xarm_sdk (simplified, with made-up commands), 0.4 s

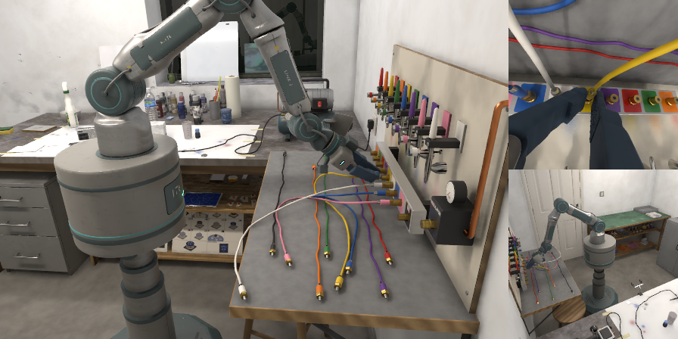R 736 39 937, 78 16 -60, -2 97 24, 11. Base. Camera 545 -966 1363, -14 91 -38, 99 13 -4
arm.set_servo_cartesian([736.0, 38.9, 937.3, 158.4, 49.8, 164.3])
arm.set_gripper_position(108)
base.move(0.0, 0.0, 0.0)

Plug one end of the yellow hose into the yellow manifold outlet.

arm.set_servo_cartesian([751.3, 38.4, 939.2, 158.2, 50.2, 164.2])
arm.set_gripper_position(20)
